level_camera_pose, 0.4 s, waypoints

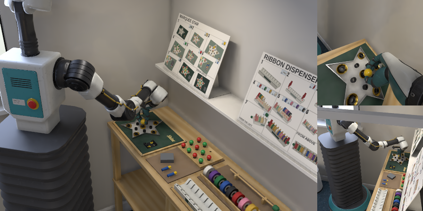R -71 1101 1776, 1 100 0, -77 0 64, 22, tips 14 28 124, 24 65 125, 6 65 125, -10 43 56, -22 42 51. Base. Camera 1160, 1 49 87, 100 -1 0
R482775694501600500423500564022t500500500i500500500m500500500r500500500l500500500 B500500500

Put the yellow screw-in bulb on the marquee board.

R482776694501600500428500569006t501514497i499494498m500492497
